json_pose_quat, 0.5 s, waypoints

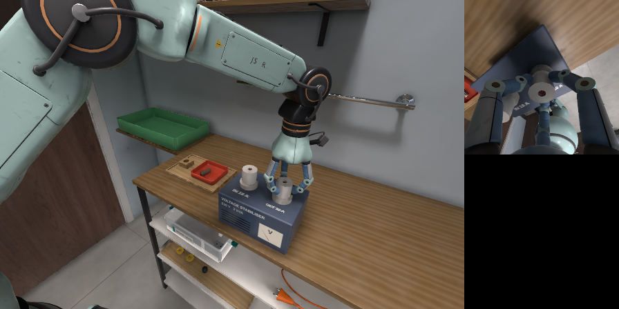R 369 -442 156, 0 1 -100, -99 -15 0, 35, tips 0 -25 146, 24 7 145, -19 18 146. Base. Camera -73 -426 486, 83 23 -50, 28 -96 2
{"arm": {"position": [0.369, -0.442, 0.156], "rotation": [0.003, -0.757, 0.653, 0.004], "gripper": 0.035, "thumb": [0.000, -0.025, 0.146], "index": [0.024, 0.007, 0.145], "middle": [-0.019, 0.018, 0.146]}, "base": [0.000, 0.000, 0.000]}

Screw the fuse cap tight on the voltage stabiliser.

{"arm": {"position": [0.369, -0.443, 0.170], "rotation": [0.003, -0.754, 0.656, 0.003], "gripper": 0.062, "thumb": [0.000, -0.043, 0.147], "index": [0.038, 0.018, 0.147], "middle": [-0.036, 0.025, 0.146]}}
